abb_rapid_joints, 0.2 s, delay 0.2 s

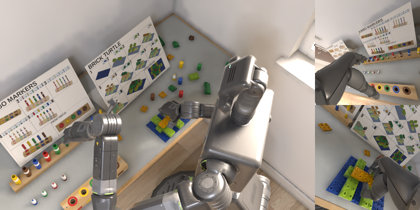R joints -27 13 -19 134 -26 -79 49, 256 -207 35, 0 0 -100, 89 -45 0, 16, tips 17 24 108, 17 65 109, 6 45 63, -10 43 56, -22 42 51. L joints 66 33 -48 116 45 -107 57, 469 137 336, 0 0 -100, -100 0 0, 96, tips 15 12 123, 21 -106 124, 4 -106 125, -13 -107 122, -28 -104 102. Torso joints 371. Base. Camera 92 596 1455, 14 -51 -85, -95 -32 4
T_ROB_R: MoveAbsJ [-27.3,12.9,-18.7,133.5,-25.7,-78.7,49.3], vmax, fine, tool0;
T_ROB_R: g_MoveTo 16.2;
T_ROB_R: Set_thumb [16.6,23.8,107.8];
T_ROB_R: Set_index [17.3,65.4,108.9];
T_ROB_R: Set_middle [6.4,44.7,62.7];
T_ROB_R: Set_ring [-9.9,42.8,55.9];
T_ROB_R: Set_little [-21.8,41.8,50.5];
T_ROB_L: MoveAbsJ [65.6,33.0,-47.9,116.5,45.0,-107.3,56.9], vmax, fine, tool0;
T_ROB_L: g_MoveTo 96.0;
T_ROB_L: Set_thumb [15.1,12.0,123.1];
T_ROB_L: Set_index [21.1,-105.7,124.2];
T_ROB_L: Set_middle [4.0,-106.2,125.3];
T_ROB_L: Set_ring [-12.5,-106.9,121.5];
T_ROB_L: Set_little [-28.1,-104.4,102.2];
Set_torso [370.7];
Set_base [0.0,0.0,0.0];

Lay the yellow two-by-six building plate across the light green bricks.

T_ROB_R: MoveAbsJ [-27.4,13.1,-18.3,133.5,-25.3,-78.4,49.4], vmax, fine, tool0;
T_ROB_R: g_MoveTo 0.9;
T_ROB_R: Set_thumb [15.9,33.7,102.8];
T_ROB_R: Set_index [20.0,50.9,101.7];
T_ROB_R: Set_middle [6.4,44.8,62.7];
T_ROB_R: Set_ring [-10.0,43.0,55.9];
T_ROB_R: Set_little [-21.4,41.8,50.5];
